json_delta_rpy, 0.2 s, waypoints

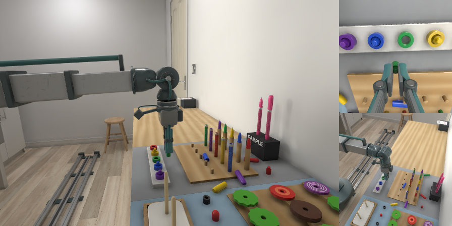R 783 -15 889, 0 0 -100, -2 100 0, 7. Base. Camera 701 -599 1141, 15 96 -22, 99 -15 -2

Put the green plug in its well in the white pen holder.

{"arm": {"position": {"x": -39.7, "y": 18.3, "z": -2.0}, "rotation": {"roll": 0.4, "pitch": 0.3, "yaw": -0.2}, "grip": 0.00}, "base": {"forward": 0.0, "left": 0.8, "turn_left": 0.0}}
